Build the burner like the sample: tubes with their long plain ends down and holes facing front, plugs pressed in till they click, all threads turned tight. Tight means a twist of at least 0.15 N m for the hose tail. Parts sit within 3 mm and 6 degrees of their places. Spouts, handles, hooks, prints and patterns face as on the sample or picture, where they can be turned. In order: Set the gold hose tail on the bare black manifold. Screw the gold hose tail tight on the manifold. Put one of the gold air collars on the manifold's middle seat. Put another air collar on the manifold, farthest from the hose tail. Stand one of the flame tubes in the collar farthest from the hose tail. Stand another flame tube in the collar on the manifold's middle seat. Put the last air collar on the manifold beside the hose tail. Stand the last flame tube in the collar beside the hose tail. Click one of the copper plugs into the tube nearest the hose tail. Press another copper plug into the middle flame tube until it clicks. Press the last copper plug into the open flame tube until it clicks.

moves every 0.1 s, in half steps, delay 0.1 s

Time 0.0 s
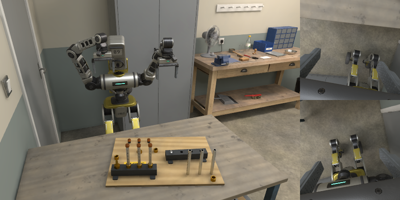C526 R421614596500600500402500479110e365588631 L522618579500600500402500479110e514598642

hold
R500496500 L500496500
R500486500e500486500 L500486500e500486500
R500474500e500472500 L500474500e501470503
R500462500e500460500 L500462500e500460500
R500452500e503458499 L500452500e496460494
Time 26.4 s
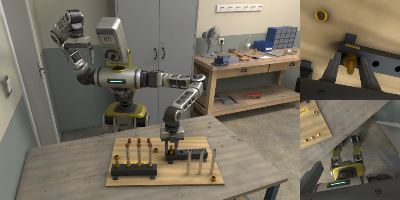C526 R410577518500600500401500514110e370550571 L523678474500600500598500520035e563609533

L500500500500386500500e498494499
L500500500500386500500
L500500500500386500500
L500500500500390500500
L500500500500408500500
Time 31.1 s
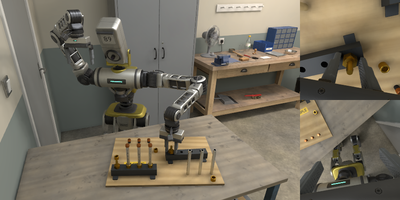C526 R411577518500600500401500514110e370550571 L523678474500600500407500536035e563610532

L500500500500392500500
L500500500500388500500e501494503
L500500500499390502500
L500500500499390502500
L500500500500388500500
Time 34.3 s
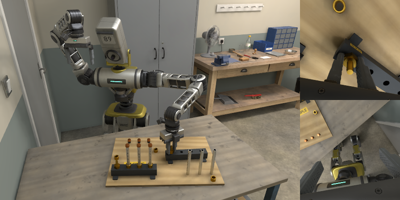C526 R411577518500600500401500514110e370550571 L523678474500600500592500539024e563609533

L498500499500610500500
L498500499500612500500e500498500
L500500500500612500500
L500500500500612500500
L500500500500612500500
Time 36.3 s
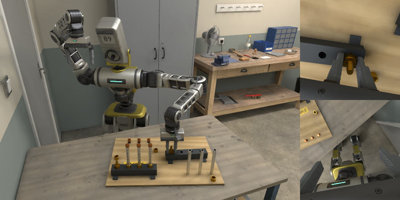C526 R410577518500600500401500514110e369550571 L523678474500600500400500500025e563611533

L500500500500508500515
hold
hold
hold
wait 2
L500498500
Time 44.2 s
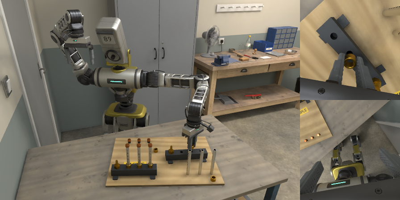C526 R410577519500600500401500514110e370550571 L549674476500600500426500433021e570613545

L500524500
L500510500
L500504500500500500513
hold
hold
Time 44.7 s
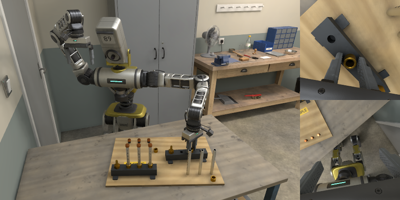C526 R410577518500600500401500514110e369550571 L548678476500600500426500433034e570613544

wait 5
L502500501
hold
hold
hold
L499488502
L495474502
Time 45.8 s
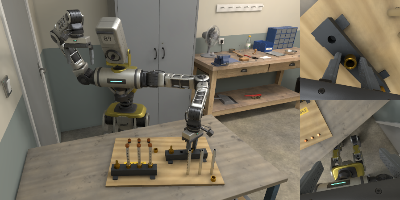C526 R410577518500600500401500514110e369550571 L549678476500600500426500433034e570613544

L476454506
L457444511
L431448518
L411466523
L402490526e484478474
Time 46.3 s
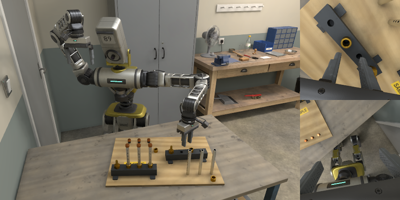C526 R411577519500600500401500514110e369550571 L540667478500600499426500433034e570611544

L399510527e483480472
L404526527
L408542526502500501500
L421552521
L435556518
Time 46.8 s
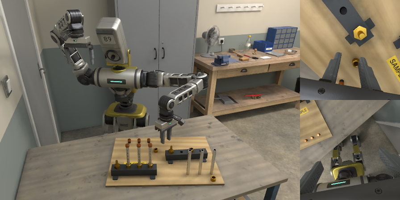C526 R411577519500600500401500514110e370550571 L514671485501600500426500433034e565607536

L457546511
L476530506
L490514503
hold
hold
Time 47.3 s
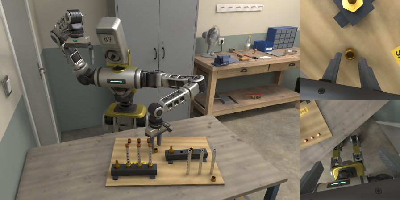C526 R411577518500600500401500514110e370550571 L504681488500600500426501433034e560608529

hold
L503522499500502500500
L503540499
L502538501
L500524500
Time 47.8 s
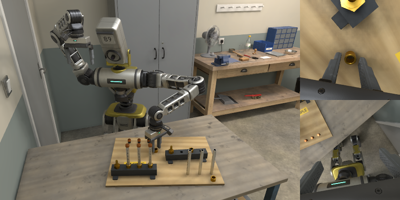C526 R411577518500600500401500514110e370550571 L504686488500600501425500433034e560610529

L500512500
hold
hold
L500500500500500500466
hold
hold
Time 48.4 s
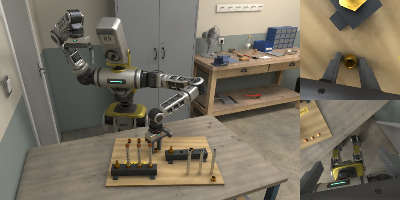C526 R410577518500600500401500514110e370550571 L504688488500600500425500433029e560611528

hold
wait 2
L508490501
L522480500500498500500
L547468501499494502500
L573460501500492500500e539498558
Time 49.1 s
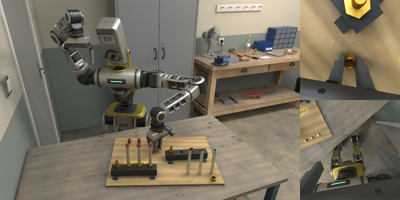C526 R410577518500600500401500514110e370550571 L507685488500600500426500433021e561611530

L592456500500492500500e540502567
L603458495501492498500
L606462492501492498500
L608464487500492500500
L611470481500490500500
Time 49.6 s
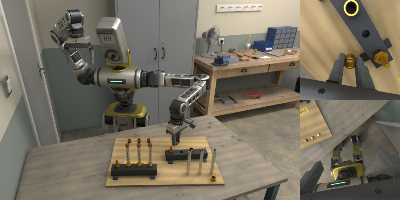C526 R411577518500600500401500514110e369550571 L533674487500600500432500427021e571613546

L608476476501490498500
L599488468499492497500
L584496462499494497500
L559504465501494498500
L532506474
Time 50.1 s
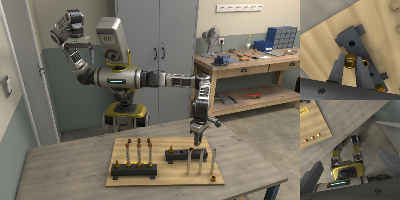C526 R411577518500600500401500514110e369550571 L559670479500600500437500422021e573615551

L512504485
L504502495498500499500
hold
L500500500
L498502499
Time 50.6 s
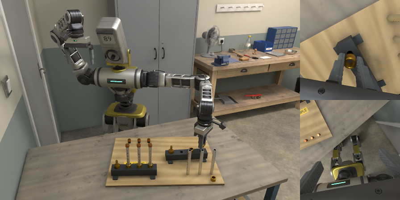C526 R411577519500600500401500514110e369550571 L562671477500600500438500421021e572614548

L497520501
L497536503
L499534502
L500522500
L500510500
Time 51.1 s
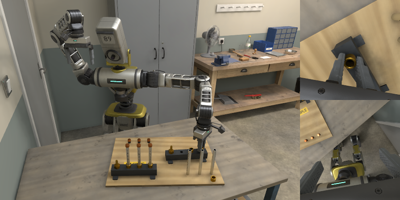C526 R411577518500600500401500514110e369550571 L561677477500600500438500422021e572615548

L500504500500500500513
hold
hold
hold
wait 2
L501488498500498500500
